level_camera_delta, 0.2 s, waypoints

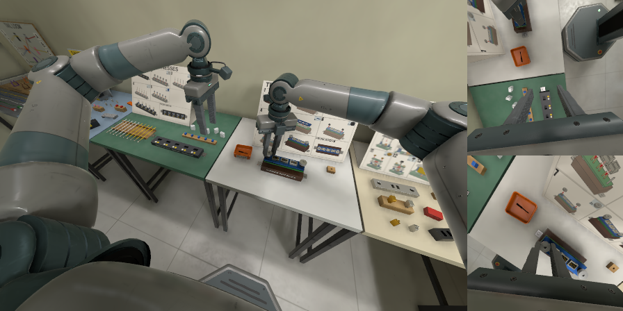R 145 452 447, 0 100 0, 99 0 16, 25. L -93 341 475, 0 100 0, -36 0 -93, 63. Camera 1319, 0 73 69, 100 0 0

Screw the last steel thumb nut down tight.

R500500500500581500488 L500499500500500501500
